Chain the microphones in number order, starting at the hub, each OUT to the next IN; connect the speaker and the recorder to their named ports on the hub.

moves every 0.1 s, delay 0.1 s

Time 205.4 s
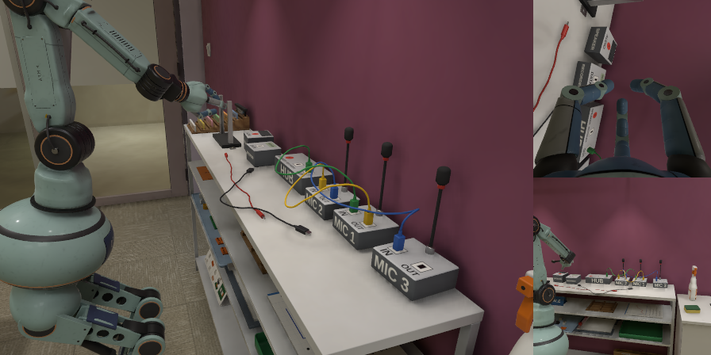C521 R462553562556536574558419496028t500478647i519511647m481511647e358479511

B499529500
B499527500
B500524500
B500521500
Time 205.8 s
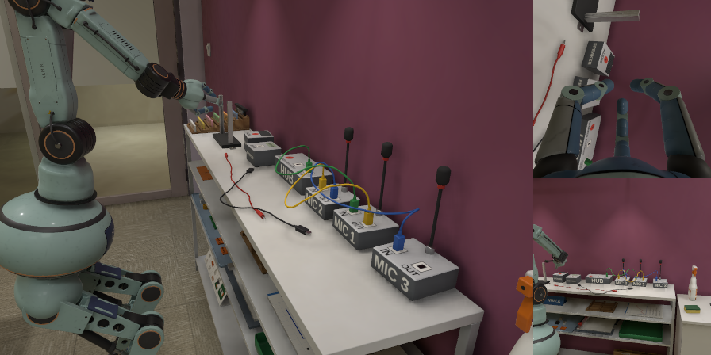C521 R457553574556536574558419496028t500478647i519511647m481511647e353479523

B500519500
B500517500
B500514500
B500511500
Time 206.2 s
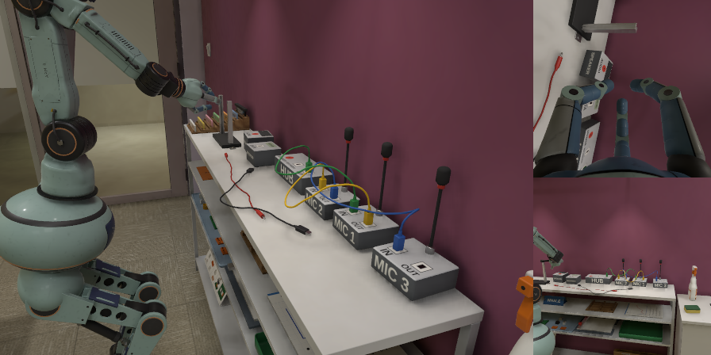C521 R455553581556536574558419496028t500478647i519511647m481511647e351479531

B500508500
B500505500
hold
hold
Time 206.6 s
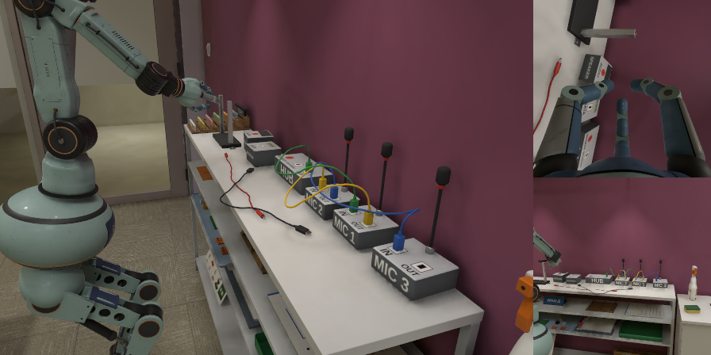C521 R454553584556536574558419496028t500478647i519511647m481511647e350479535

hold
hold
hold
R506503491500500502500
R514506481501500505500
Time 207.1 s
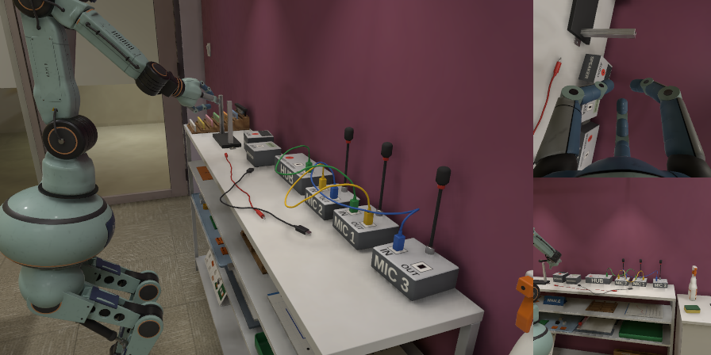C521 R454553584556536574558419496028t500478647i519511647m481511647e350479535

R521508471502500508500
R526510464502500510500
R529512459501501511500
R529513459501501511500
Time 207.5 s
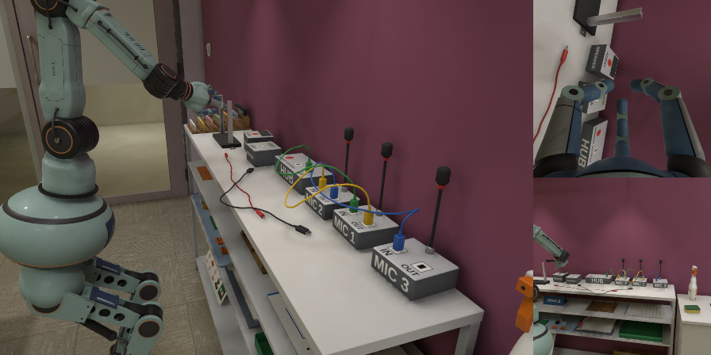C521 R462557572552541575567426494028t500478647i519511647m481511647e362479538

R529512459502501511500
R529513459501502511500
R527517460501502511500
R524522463501501511500
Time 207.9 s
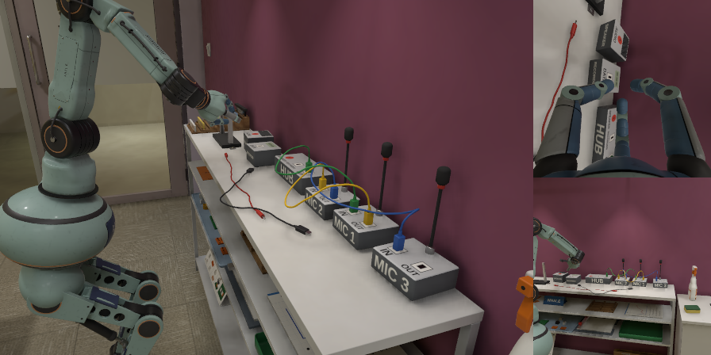C521 R475563553545547575578438492028t500478647i519511647m481511647e382482534

R520531469500502511500
R513540475500502510500
R505544484500502509500
R500543491500502507500
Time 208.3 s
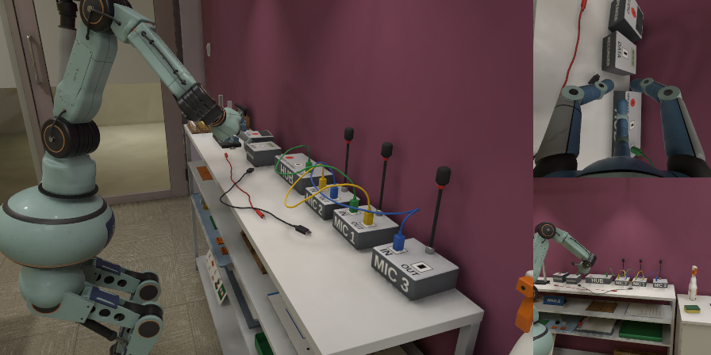C521 R483576539538553575587452489028t500478647i519511647m481511647e399489525

R498533497500501504500
R498522498
R499511499
R500505499
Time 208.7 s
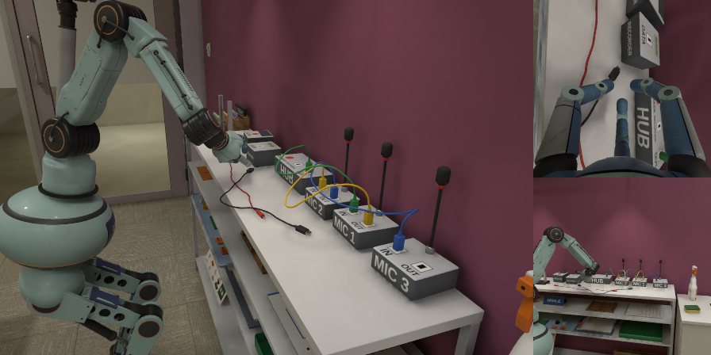C521 R482591537535556575590459488028t500478647i519511647m481511647e407494521

hold
R500500500
hold
hold
R504504510
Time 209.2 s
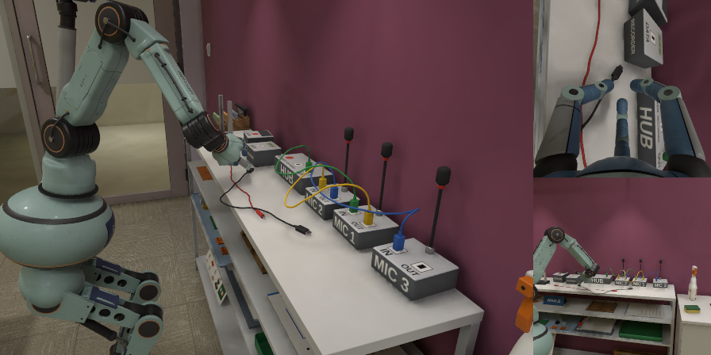C521 R482592537536556575590459488028t500478647i519511647m481511647e408495520

R508509520
R510511524
R509512521499499500500
R507512516
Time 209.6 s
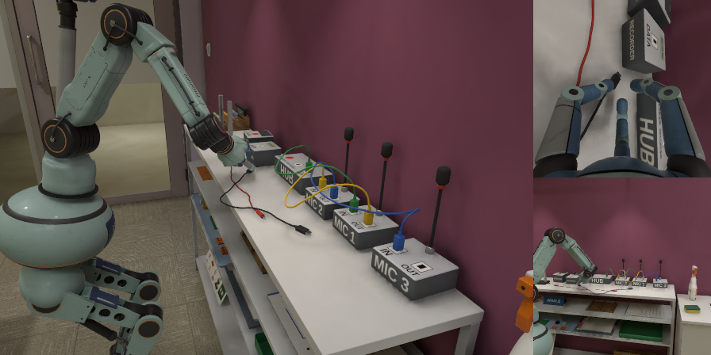C521 R486596545535556575590459488028t500478647i519511647m481511647e411496522

R504512510500500500500
R503512507
R502511505
R501507503
